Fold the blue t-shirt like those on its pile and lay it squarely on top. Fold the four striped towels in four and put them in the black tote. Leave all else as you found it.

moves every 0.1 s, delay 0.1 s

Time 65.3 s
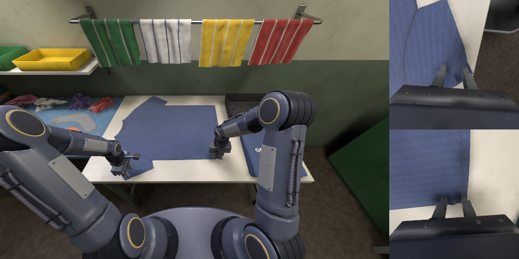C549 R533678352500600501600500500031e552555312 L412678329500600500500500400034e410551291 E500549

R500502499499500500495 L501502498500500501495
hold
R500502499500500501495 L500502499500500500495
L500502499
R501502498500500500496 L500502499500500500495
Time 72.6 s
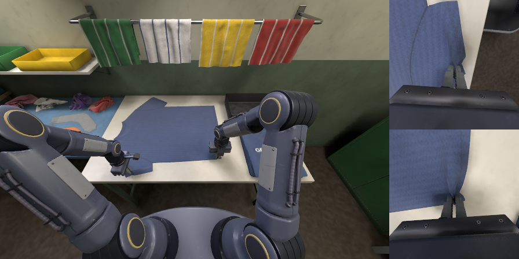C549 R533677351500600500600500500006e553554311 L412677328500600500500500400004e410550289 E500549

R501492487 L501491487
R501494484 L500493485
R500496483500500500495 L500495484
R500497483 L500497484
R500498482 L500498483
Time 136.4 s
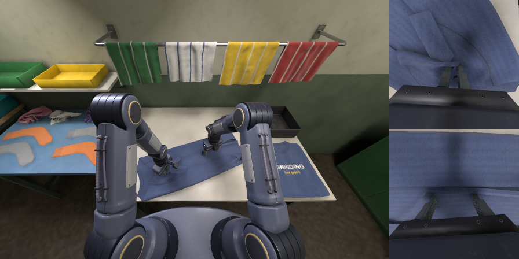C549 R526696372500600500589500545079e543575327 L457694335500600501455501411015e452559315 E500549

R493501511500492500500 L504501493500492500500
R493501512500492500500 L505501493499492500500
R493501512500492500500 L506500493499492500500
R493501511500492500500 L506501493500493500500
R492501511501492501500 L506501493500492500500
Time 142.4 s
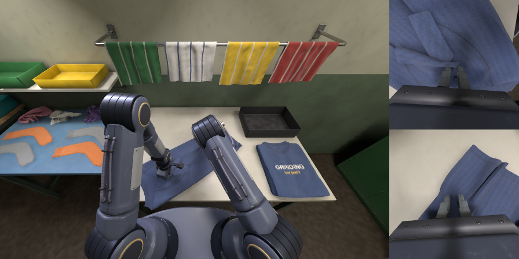C549 R525694405515584553596500473019e510586322 L461694330500600500475500403015e458558314 E500549

hold
R501501499500500500497
R500501500500500500511
R499501501 L501501499500500500500
R497500502500498500500 L501501499500499500500
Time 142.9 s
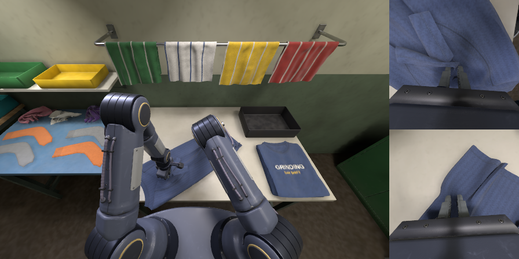C549 R525694405515583553596500473013e510586322 L461694330500600500475500403015e458558314 E500549

R493500505500496500500 L502500498500497500500
R488500509500495500500 L503500497500495500500
R484500511500494500500 L504501497500494500500
R482499511500492500500 L504501497500493500500
R480497510500492500500 L504500496500492500500
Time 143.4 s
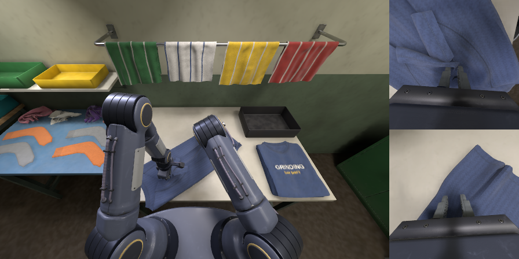C549 R519694410511584554598500481027e512588324 L462694330500600500483500401015e460558314 E500549

R480497510500492500500 L504501496500492500500
R479497510500492500500 L504501496500492499500
R480497509500492500500 L504501496500492499500
R479497508500492500500 L504501496500492500500
R479498508501492501500 L505501497500492500500
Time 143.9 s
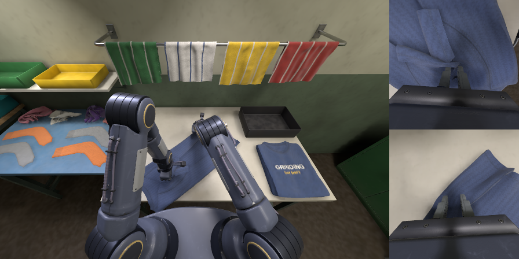C549 R508693415503584554600499496027e514591326 L464694328500600501499501400015e462558313 E500549

R479499507501492501500 L505500497500492500500
R479499506500492500500 L504501496500492500500
R478499506500492500500 L504501496500492500500
R478499505500492500500 L504501497500492500500
R478499504500492500500 L505501497500493499500
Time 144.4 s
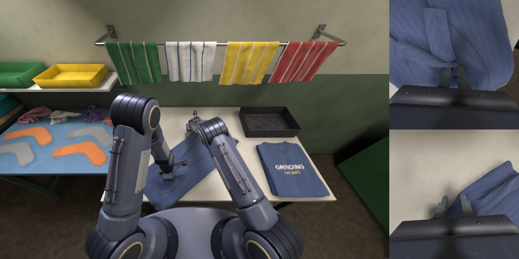C549 R496693419494584555599500511027e516595328 L466694327499600501514501401015e465558312 E500549

R477501505500492500500 L505500496500493499500
R477503506500492501500 L504500496499492500500
R477504504500492501500 L504501497499492500500
R477501503501492500500 L505501497500492500500
R476500501501492500500 L505501496500492500500
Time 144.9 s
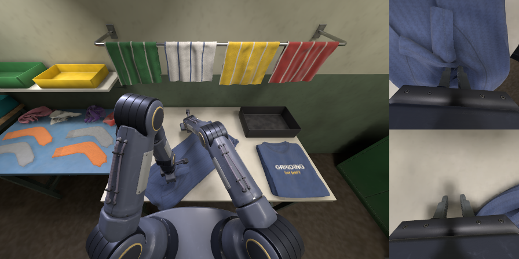C549 R483694422486584553597500526027e516603330 L468694325500600500528500404015e467558311 E500549

R476499500500492500500 L504501496500492500500
R477499499500492500500 L504501496500492500500
R477499497500492501500 L505500496500492500500
R477499497500492501500 L505501496500492499500
R477499496500492500500 L504501496500492499500
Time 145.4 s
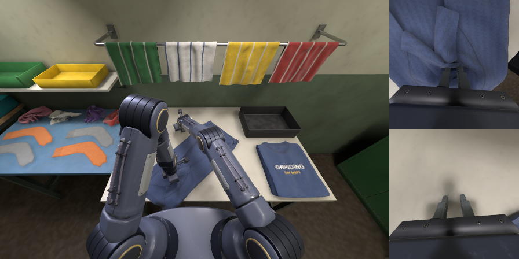C549 R470694422478584550591500540027e514610330 L470694324499600500543500410015e470558311 E500549

R477499495500492500500 L504501497500492500500
R476499494501491500500 L505500496500492500500
R477499494501492500500 L505500496500492500500
R477499493500492500500 L504501497500492500500
R478499492500492501500 L504501497500493500500
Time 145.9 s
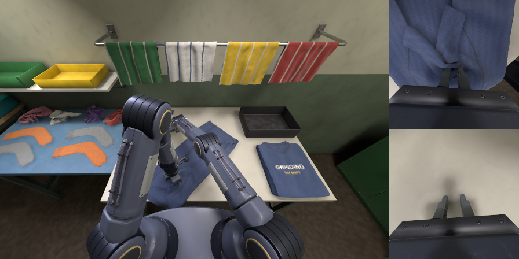C549 R457694420471584546584499554027e511619328 L472694322499600500556500417015e473558309 E500549

R483500493500494501500 L504501497500494499500
R488500495500496500500 L503501497500496499500
R494500497 L502500499500498500500
hold
L501501499
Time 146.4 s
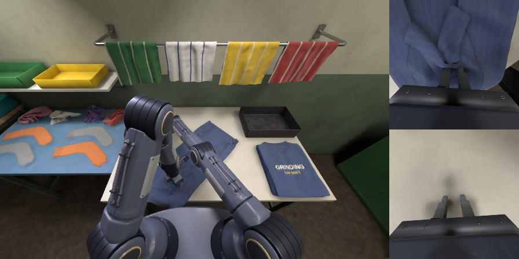C549 R450695418467584544579499561027e508628326 L473694322500600500562500422014e474558309 E500549

hold
R501499498
hold
hold
R506490495499500500504 L501494499
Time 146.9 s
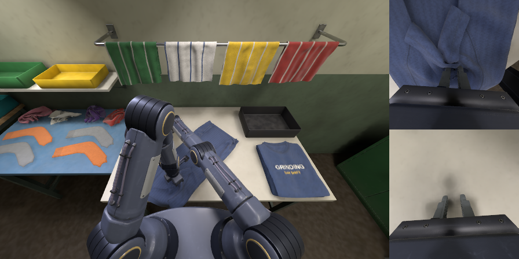C549 R450695418467584544579500561027e508627326 L473694322500600500562500422014e474558309 E500549

R512479492498501499511 L501487499
R518468488496502497500 L502480499
R524467483494502496514 L501477499500500500503
R531468481494500496500 L500477499500502500500
R536473480494498495516 L500479499500504500505
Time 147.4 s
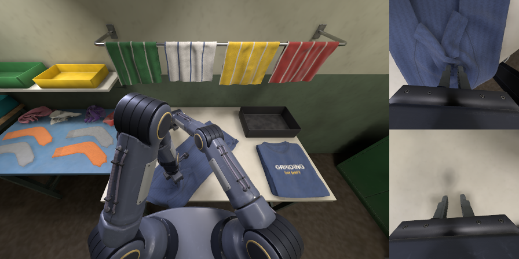C549 R461680411472588538581500559032e515596328 L473684322500600500561500421018e473550300 E500549

R538479480494496495500 L499483500500504500500
R541481480494494495500 L497485501500505500500
R542484480495494495500 L497487500500505500500
R541486481495494495503 L497489500500505500505
R542488481495495495500 L496490501500505500500
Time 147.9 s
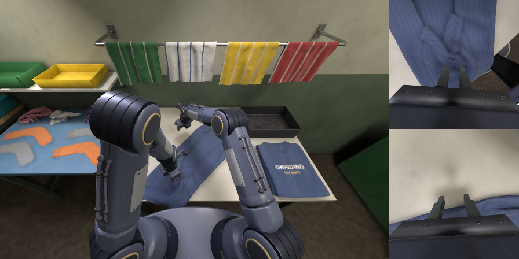C549 R482670401477593527575499567046e530577326 L471676322500600500554500416025e469544293 E500549

R542489481495495495500 L496490502500505500500
R543490480494495495500 L497490501500504500500
R543491479495495495503 L498491501500504500504
R544492478495494495500 L498491502500505500500
R542493478495494496500 L498492502500505500504
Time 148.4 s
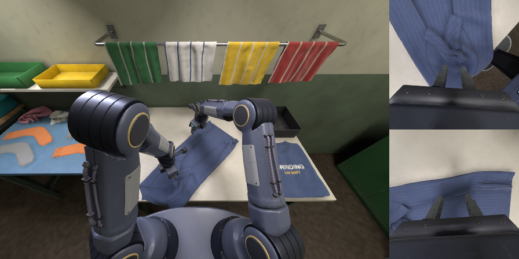C549 R505665390483597516568499574049e544566321 L469671323500600500546500411029e465542289 E500549

R541494477495493496500 L499492503500508500500
R541495475496491495500 L500491505500511500504
R541495474497489495500 L501490508500514500500
R540496474497488495500 L502491512500517500505e497500500
R539496472497488495500 L503491516500518500500e498501503
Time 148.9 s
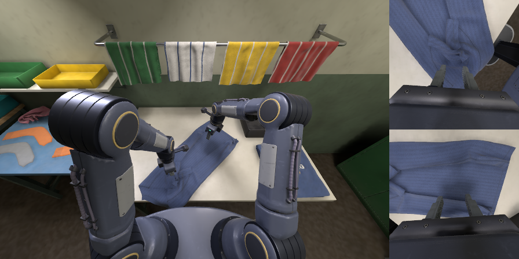C549 R528663377489599507553499585049e557558314 L470666328501600499525499403042e462540288 E500549

R538497471497488495500 L505492519500517500504e497502507
R538497470497487495500 L506492522501517500500
R536498471498488495500 L506493522501517500503
R532498474498490496500 L505494521500515500500
R527498477498491497500 L505495518500512500500
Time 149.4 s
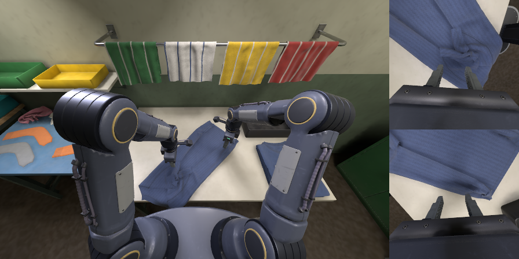C549 R547662362497600502533500594049e568551305 L473663339500600499493499400049e460542293 E500549

R521499482498493497500 L504496514500509500500
R514499487499495498500 L503497510500507500500
R507499493
L500499501501501500500
hold
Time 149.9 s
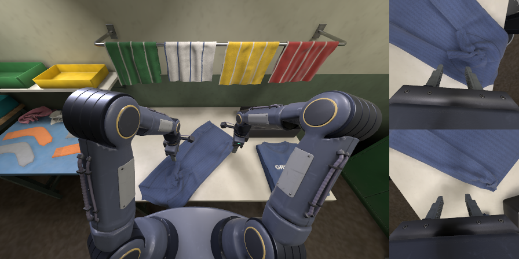C549 R554661357499600500526500597049e571550301 L474662344500600499483499401049e460544295 E500549

hold
hold
hold
R499499499
R498499499
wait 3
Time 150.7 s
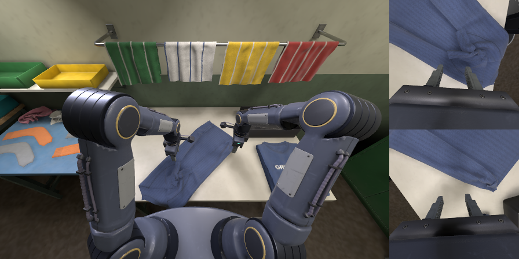C549 R554661357499600500526500597049e571550301 L474662344500600500483500401049e460544295 E500549

B503500500
B514499500
B528498500
B541498500
B550497500
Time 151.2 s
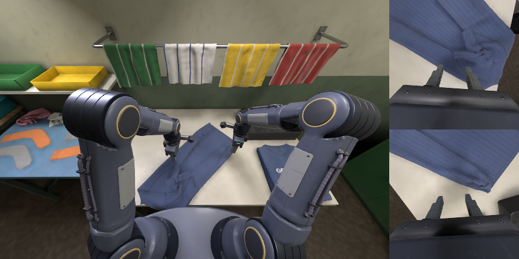C549 R554661357499600500526500597049e570550302 L474662345500600500483500401049e460544296 E500549

B556497499
B557497499
B554497500
B545497500
B533498500
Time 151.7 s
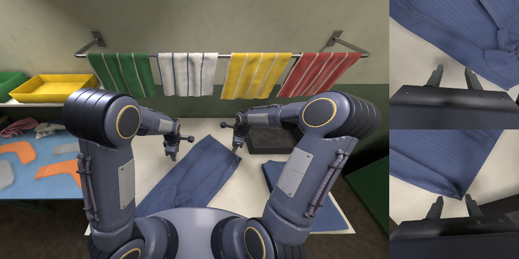C549 R554661356499600500526501597049e571550300 L474662344500600500483500401049e460543294 E500549

B519499500
hold
hold
hold
hold
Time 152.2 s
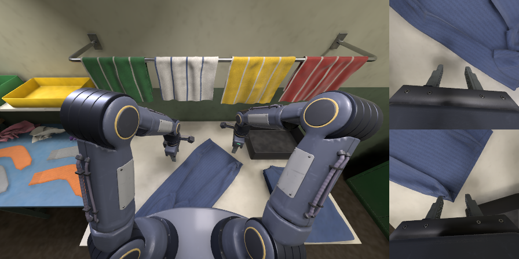C549 R554661357499600500526500597049e571549301 L474661344500600500483500401049e460543295 E500549

hold
hold
hold
R503500496500499500500 L506505502500503500500
R508501492500497500500 L512512506500506500500
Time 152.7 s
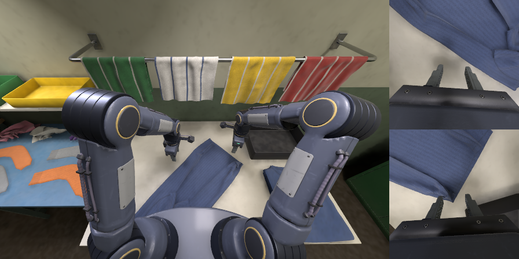C549 R554661356499600500525501597049e571550301 L475662345500600500481500402049e461544296 E500549

R512501489500496500500 L519518509500508500500
R514501487500495500500 L523521512500510500500
R514502486500495499500 L525521514500511500500
R514502487501495499500 L526520515501512500500
R513502487500495500500 L526518516501512499500
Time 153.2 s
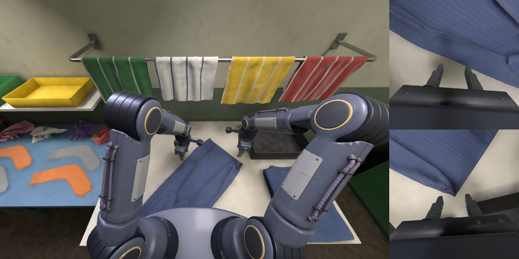C549 R562663350500600500517500599049e575548296 L487674352499600500463499407049e469554306 E500549

R511502487500494500500 L526516517501512499500
R510502488500494499500 L527514519500511500500
R509502488500495499500 L527512520500510500500
R508502489500496500500 L527510522501509499500e516523513
R506502489500497500500 L527508522501507499500
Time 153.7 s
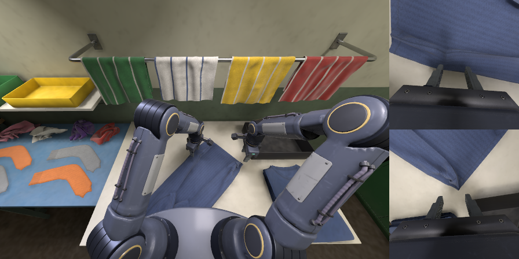C549 R567664344500600500507500600049e578547292 L502682363500600500445500417049e477566315 E500549

R506501490500498500500 L527507523500506500500
R506501490500498500500 L525506524500506500500
R505502491500497500500 L525505526501506500500
R504502492500497500500 L523504525501505500500
R502501493 L521503523500505499500
